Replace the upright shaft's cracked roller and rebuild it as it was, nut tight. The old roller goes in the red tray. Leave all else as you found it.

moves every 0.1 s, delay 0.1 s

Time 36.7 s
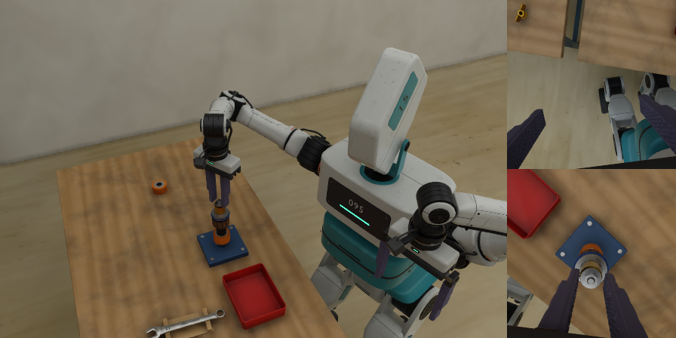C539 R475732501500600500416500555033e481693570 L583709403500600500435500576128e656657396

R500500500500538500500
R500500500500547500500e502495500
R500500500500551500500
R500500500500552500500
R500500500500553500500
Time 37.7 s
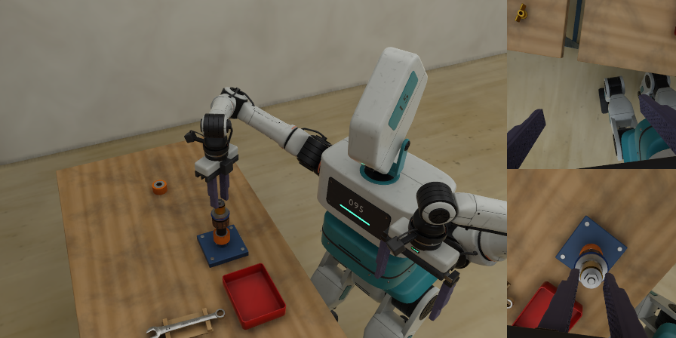C539 R476732501500600500569500572033e483690571 L583709403500600500435500576128e656656396

R500500500500552500500
R500499500500552500500
R500500500500552500500
R500500500500552500500e503495502
R500500500500552500500
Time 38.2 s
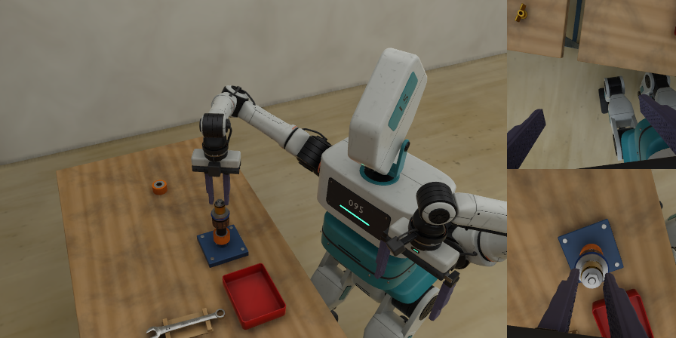C539 R475732501500600500598500481033e483689571 L583709403500600500435500576128e656657396

R500500499500552501500
R500501500500552500500
R500500500500552500500e503495502
R500500500500552500500
R500499500500552500500
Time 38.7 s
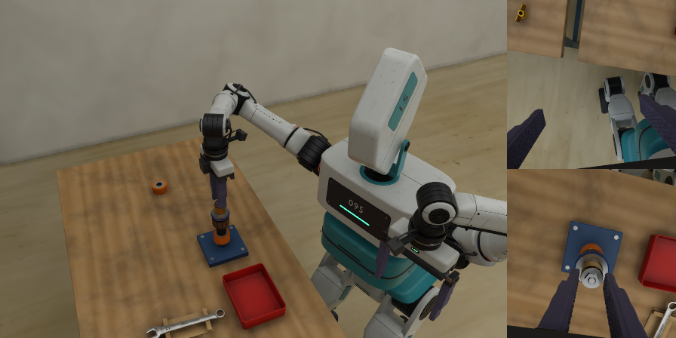C539 R475732501500600500537500407033e485687572 L583709403500600500435500576128e656657396

R500500500500552500500
R500500500500552500500e503494501
R500500500500552500500
R500500500500550500500
R500500500500542500500
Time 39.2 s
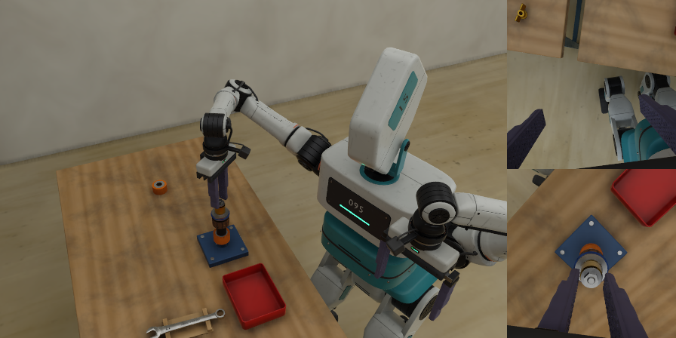C539 R475732501500600500451500413033e486684573 L583709403500600500435500576128e656656396

R500500500500532500500
R500500500501517500500
R500500500501505500500
hold
R500500500500500500475
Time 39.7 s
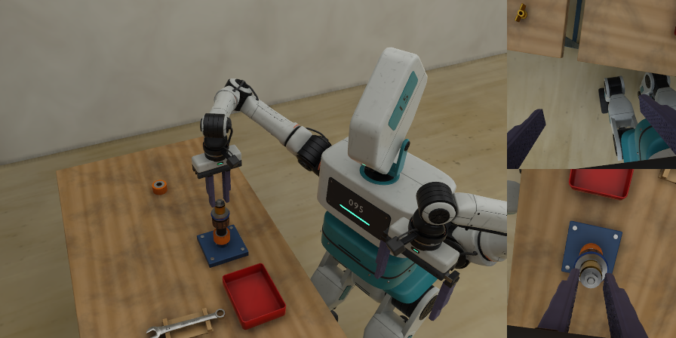C539 R475732501500600500411500455033e486684572 L583709403500600500435500576128e656656396

hold
hold
hold
hold
hold
R500500500500498500500
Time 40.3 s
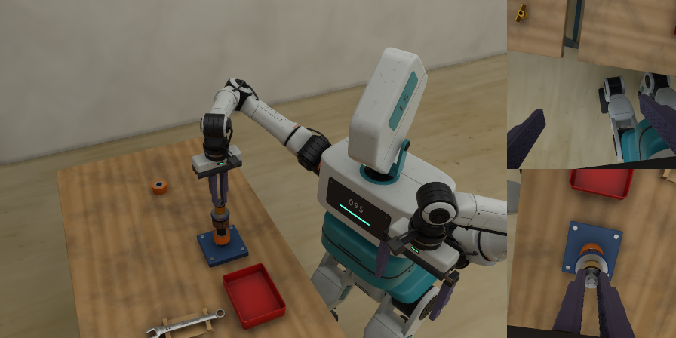C539 R476732501500600500411500455016e486684572 L583709403500600500435500576128e656656396

R500500500499488500500e502499501
R500500500499475500500
R500500500500462500500
R500500500500453500500
R500500500500449500500e498503500
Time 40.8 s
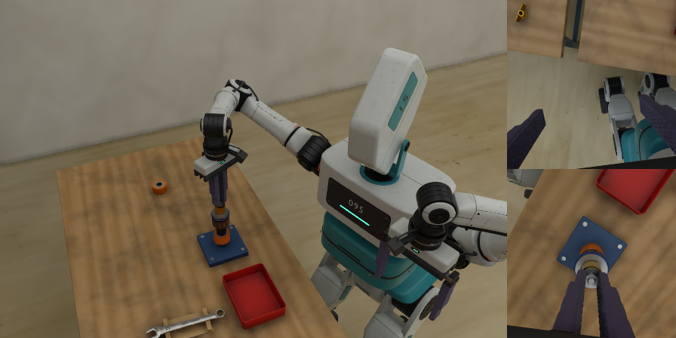C539 R476732501500600500432500427016e486684572 L583709403500600500435500576128e656657396

R500500500500448500500
R500500500500447500500
R500500500500447500500
R500500500500448500500e499502500
R500500500500448500500
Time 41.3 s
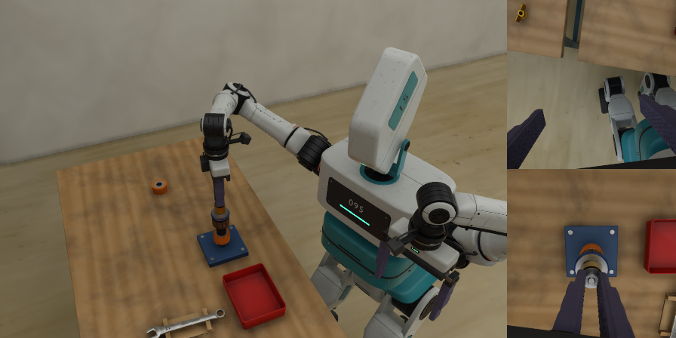C539 R476732501500600500534500406016e485687572 L583709403500600500435500576128e656656396

R500500500500448500500
R500500500500448500500
R500500500500448500500e499502499
R500500500500448500500
R500500500500448500500
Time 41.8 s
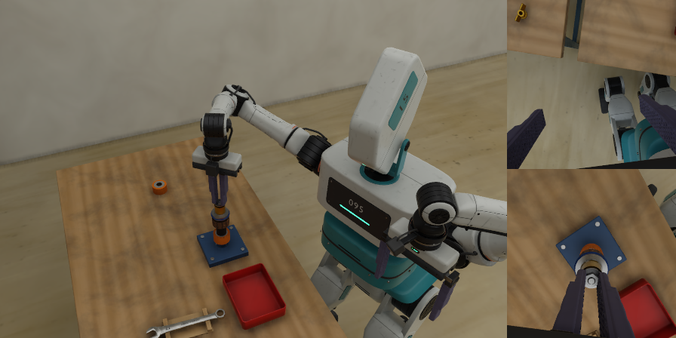C539 R476732501500600500595500468016e484688572 L583710403500600500435500576128e656656396

R500500500500448499500e499501499
R500500500500448500500
R500500500500448500500
R500500500500448500500
R500500500500448500500e499502499
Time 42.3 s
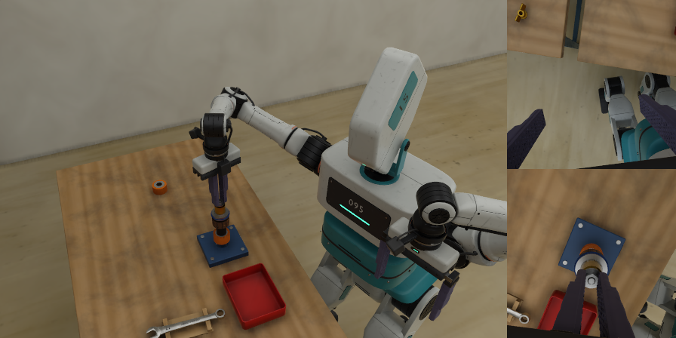C539 R476732501500600500578500562016e483690571 L583709403500600500435500576128e656656396

R500500500500447500500
R500500500500447500500
R500500500500448500500e499501499
R500500500500448500500
R500500500500448500500
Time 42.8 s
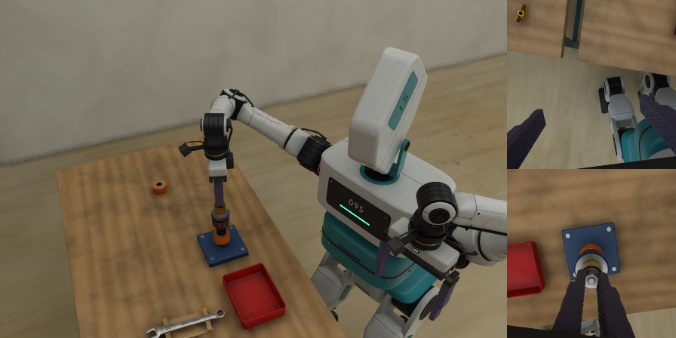C539 R476732501500600500480500598016e482691571 L583709403500600500435500576128e656656396

R500500500500450500517
R500500500500458500500e500500499
R500500500500468500500
R500500500500483500500
R500500500500495500500
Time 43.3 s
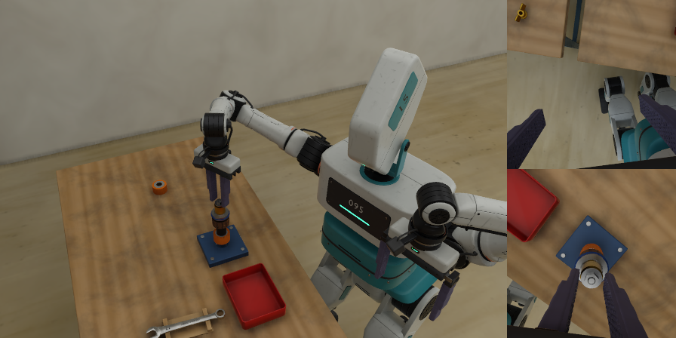C539 R476732501500600500417500556033e482692570 L583710403500600500435500576128e656657396

hold
hold
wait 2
R500500500500513500500
R500500500500527500500
R500500500500539500500
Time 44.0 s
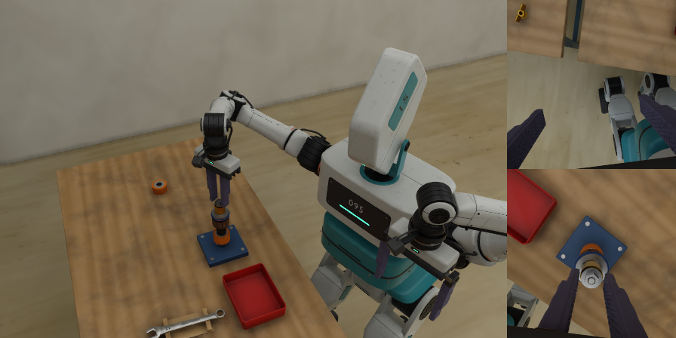C539 R476732501500600500421500561033e482693570 L583709403500600500435500576128e656657396

R500500500500549500500e502496501
R500500500500553500500
R500500500500554500500
R500500500500554500500e502496501
R500500500500554500500
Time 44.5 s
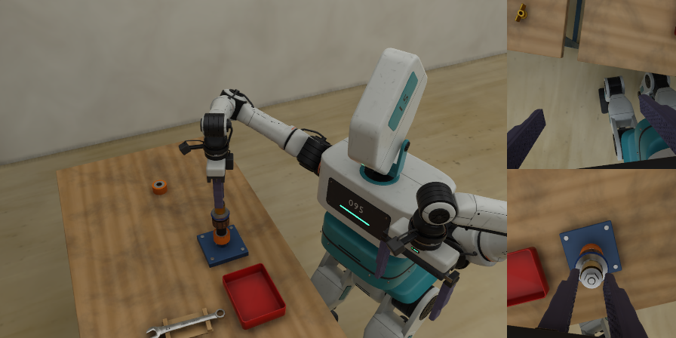C539 R476732501500600500510500600033e482691571 L583709403500600500435500576128e656657396

R500500500500554500500
R500500500500554500500
R500500500500554500500e502496502
R500500500500554500500
R500500500500554500500
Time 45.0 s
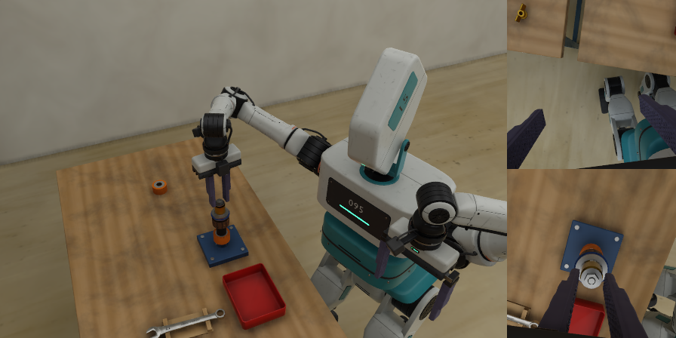C539 R476732501500600500591500542033e483690571 L583709403500600500435500576128e656657396

R500500500500554500500e503496502
R500500500500554500500
R500500500500554500500
R500500500500554500500
R500500500500554500500e503495502
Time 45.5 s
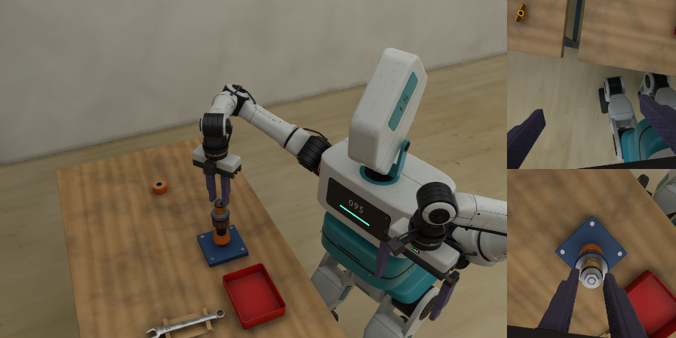C539 R476732501500600500583500444033e484688572 L583709403500600500435500576128e656657396

R500500500500554500500
R500500500500553501500
R500500500500544500500
R500500500500532500475
R500500500500518500500e502496500
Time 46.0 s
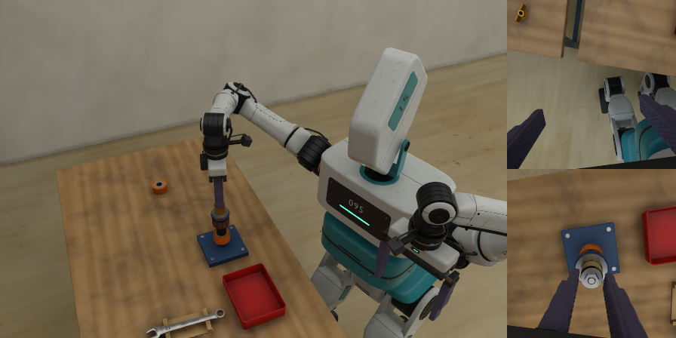C539 R476732501500600500504500400033e485686572 L583709403500600500435500576128e656657396

hold
hold
hold
hold
R500500500500498500500
R500500500500488500500
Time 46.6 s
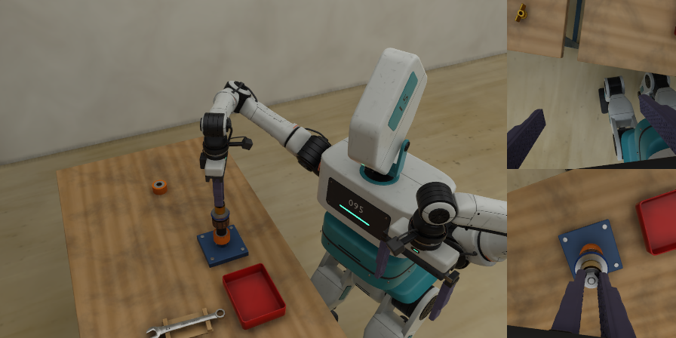C539 R476732501500600500494500400018e485686572 L583709403500600500435500576128e656657396

R500500500500476500500
R500500500500463500500
R500500500500454500500
R500500500500450500500e499501499
R500500500500449500500
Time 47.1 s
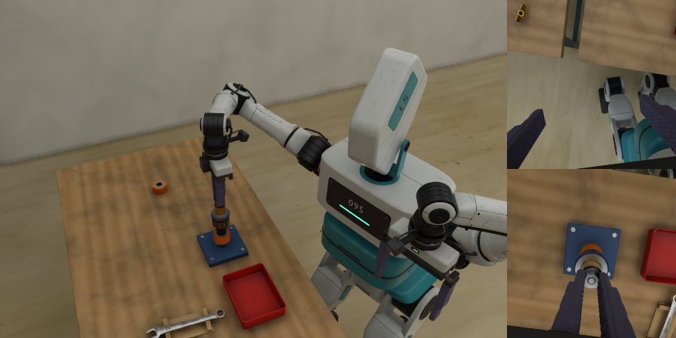C539 R476732501500600500538500407018e484687572 L583709403500600500435500576128e656657396

R500500500500449500500
R500500500500449500500
R500500500500449500500e499501500
R500500500500449500500
R500500500500449500500
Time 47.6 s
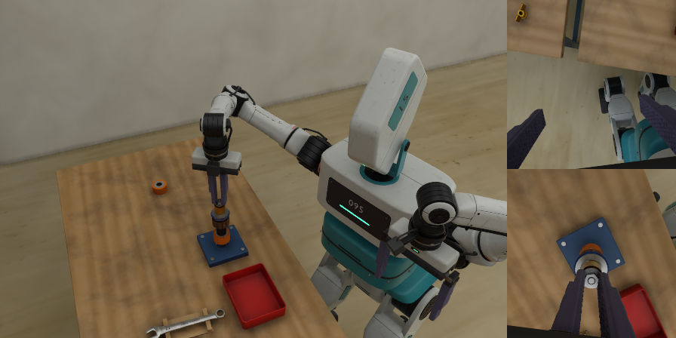C539 R476732501500600500599500489018e484688571 L583709403500600500435500576128e656656396

R500500500500449500500
R500500500500449500500e499503500
R500500500500449500500
R500500500500450500500
R499500500500451500500e500500500
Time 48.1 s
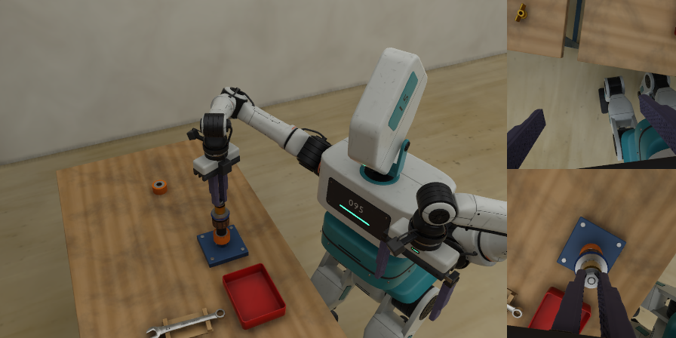C539 R476732501500600500565500576018e483690571 L583710403500600500435500576128e656657396

R499500500500459500500
R500499500500469500500
R500497500500483500500
R500494500
R500490500
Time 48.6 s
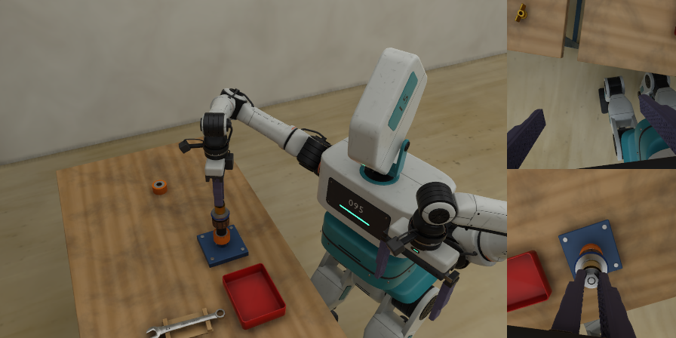C539 R476731501500600500504500600018e482691570 L583709403500600500435500576128e656657396

R500488500
R500492500
R500497500
hold
hold
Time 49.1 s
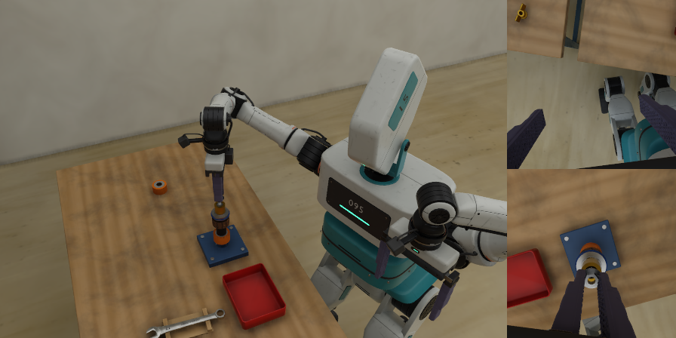C539 R476727501500600500504500600018e482689569 L583709403500600500435500576128e656657396

R498492499
R493485498
R478489495
R464498492
R459512491500500500500e495499489
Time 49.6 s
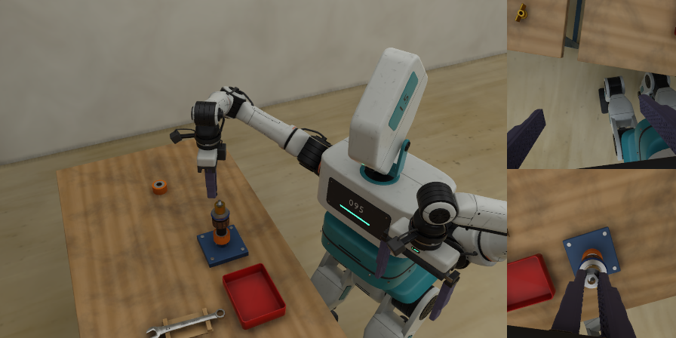C539 R469723499500600500504500600018e481687567 L583709403500600500435500576128e656657396

R462525491
R468535493
R472541494
R475543494
R476543494
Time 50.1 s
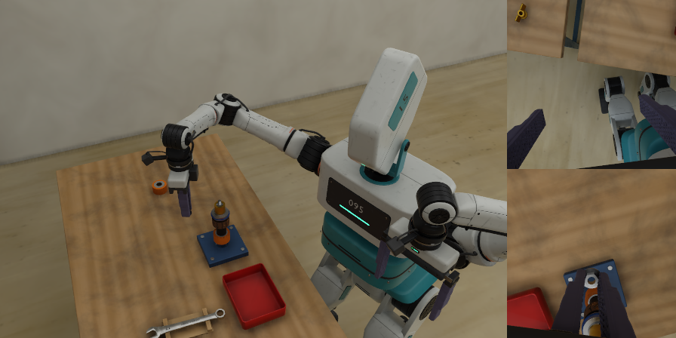C539 R450739495501600501504499600018e478691562 L583709403500600500435500576128e656657396

R476543495e495511495
R477543495e495509493
R478543495e495510492
R480543495
R486542496
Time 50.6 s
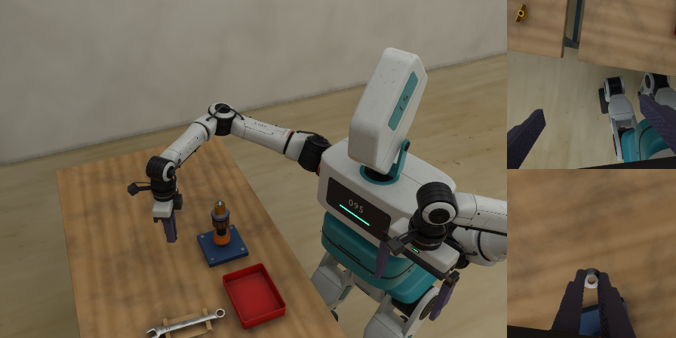C539 R438764492501600501504499600018e475697557 L583710403500600500435500576128e656657396

R493540499
R497529500
R499518500499500500517
R500509500
hold
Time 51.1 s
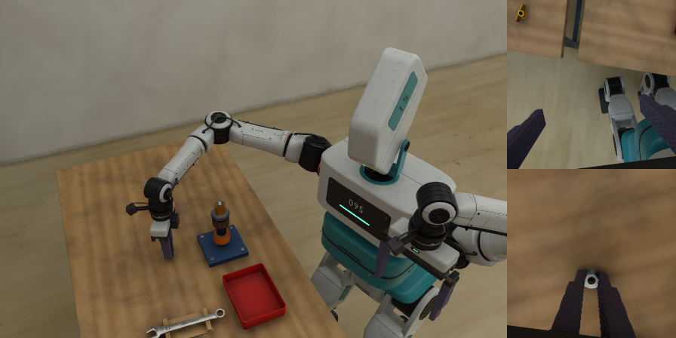C539 R435780491500600500504500600018e473703555 L583709403500600500435500576128e656657396

R500500500
hold
hold
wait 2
R500490500
R501478500
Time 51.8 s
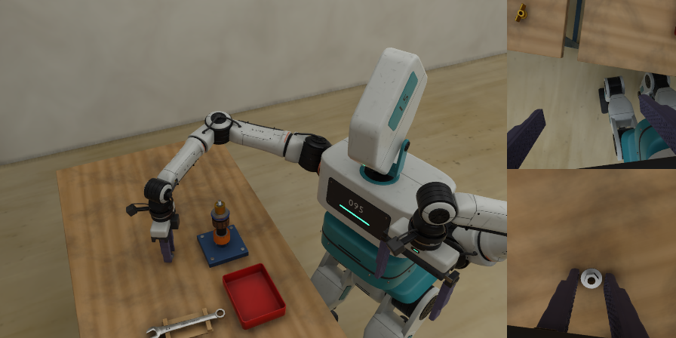C539 R435780491500600500504500600035e473703555 L583709403500600500435500576128e656657396

R503464500
R507454501501500500520e504483503
R515451503e506482507
R522453505e507485511
R526454506
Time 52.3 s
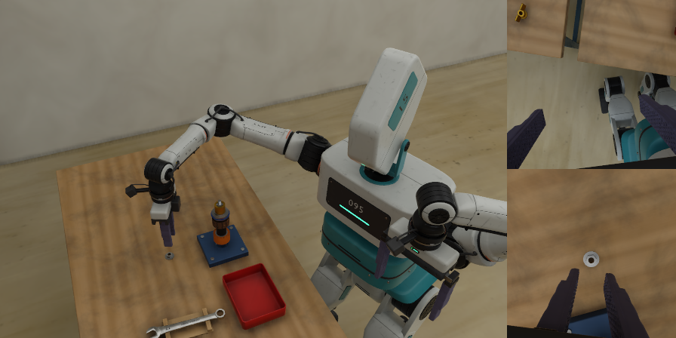C539 R438760492500600500504500600035e475696557 L583710403500600500435500576128e656657396

R527454506
R528455506
R529456507
R532459507
R537465508e508488508
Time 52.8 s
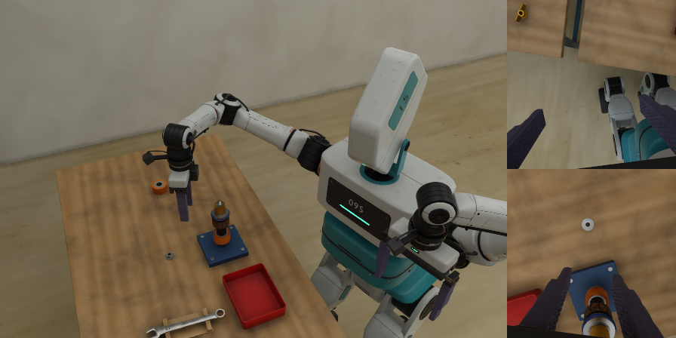C539 R452737495499600500504500600055e478690563 L583709403500600500435500576128e656656396

R543479509
R545496510
R532519508500500499500
R516536503
R505535501
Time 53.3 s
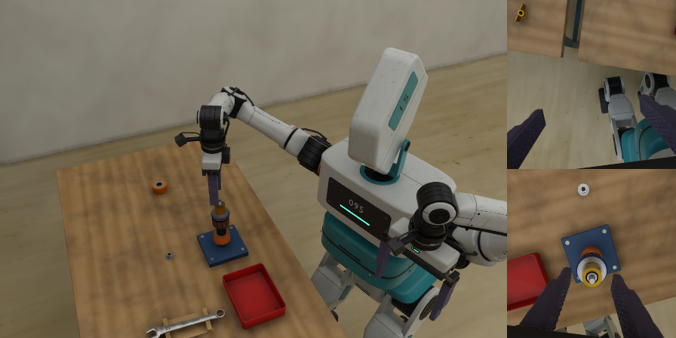C539 R474728500499600500504500600055e482689569 L583709403500600500435500576128e656657396

R501523500500500499468
R501511500
R500504500
hold
hold
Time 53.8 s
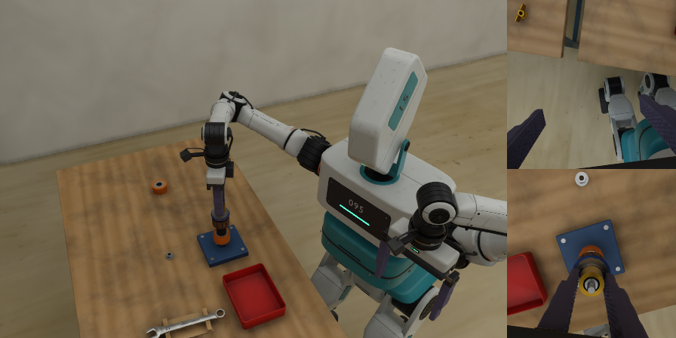C539 R476739501500600500504500600031e482694572 L583709403500600500435500576128e656657396

R500501500
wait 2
R500493500
R500482500e501490497
R500470499
R498464498
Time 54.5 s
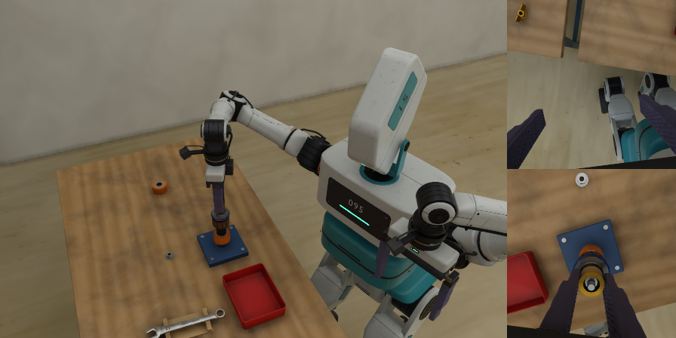C539 R476735501500600500504500600031e482692571 L583709403500600500435500576128e656656396

R490468489
R482478478
R477498471
R475516470e492495476
R478531475e493502484
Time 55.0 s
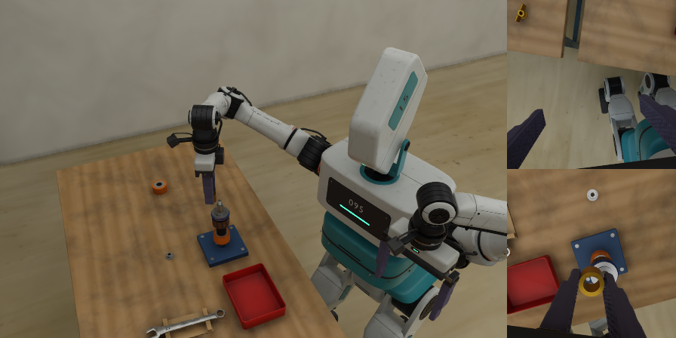C539 R469723492501600501504499600031e480684560 L583709403500600500435500576128e656656396

R483541481e493510491
R487546485e493514494
R488546487e494513494
R489545487
R489545487
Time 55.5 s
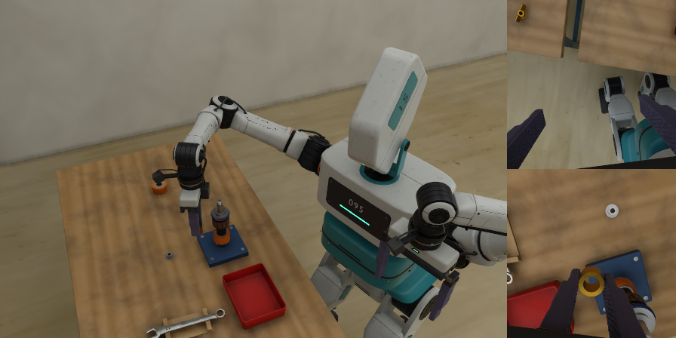C539 R460744482500600501504499600031e476689553 L583709403500600500435500576128e656657396

R490546487
R491546489
R493543493
R497539496
R499529498e498507497
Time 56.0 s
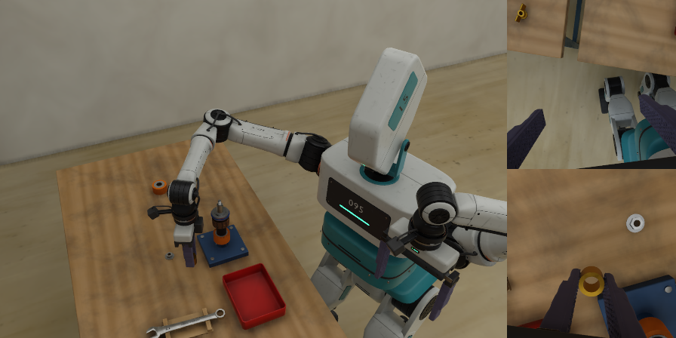C539 R454770475500600501504499600031e472697548 L583709403500600500435500576128e656657396

R500518500500500500519
R500509500
R500504500
hold
hold
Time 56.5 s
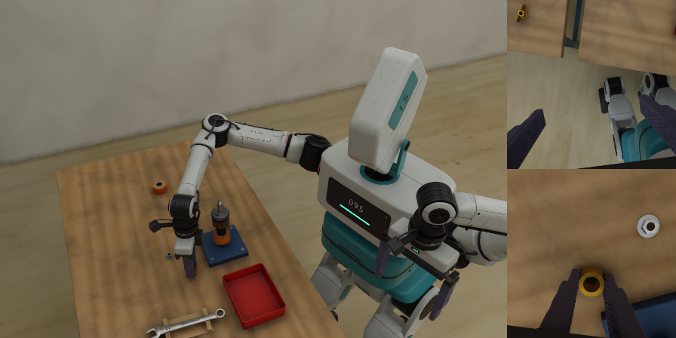C539 R454779475500600500504499600031e471700547 L583709403500600500435500576128e656656396

hold
hold
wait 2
R500491500
R500481500
R501468501
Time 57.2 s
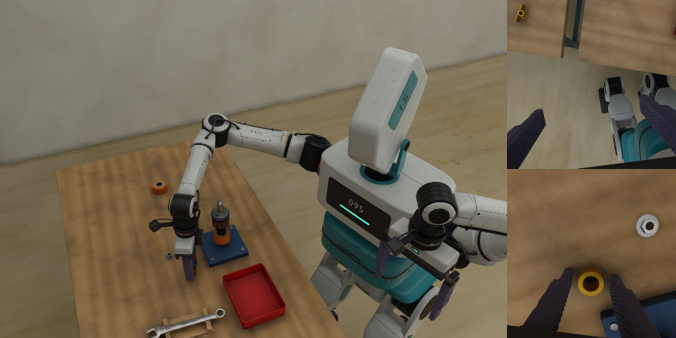C539 R454779475500600501504499600050e472700547 L583709403500600500435500576128e656656396

R503459503500500500528
R506455507
R509455511
R511455513e507485511
R512455514e508483511
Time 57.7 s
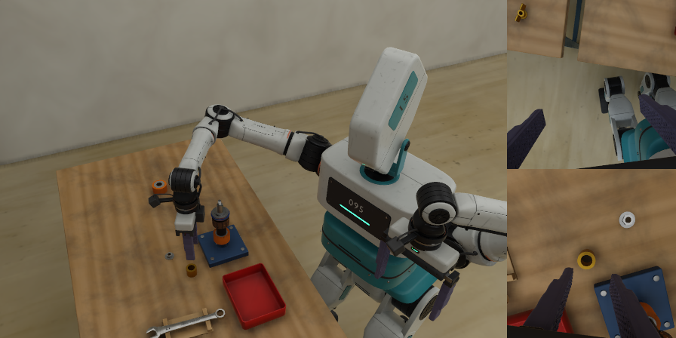C539 R456759477500600500504500600050e474693551 L583709403500600500435500576128e656656396

R512455514
R512456515
R515458517
R518462521
R523474528
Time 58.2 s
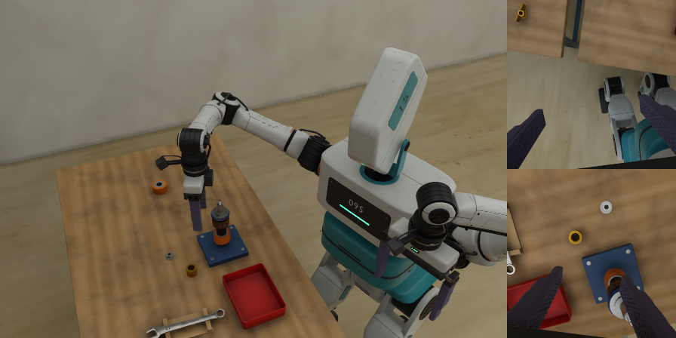C539 R464731486500600500504500600078e478686557 L583709403500600500435500576128e656656396

R527489532e511504528
R522512526
R514532517
R506541508
R502540502
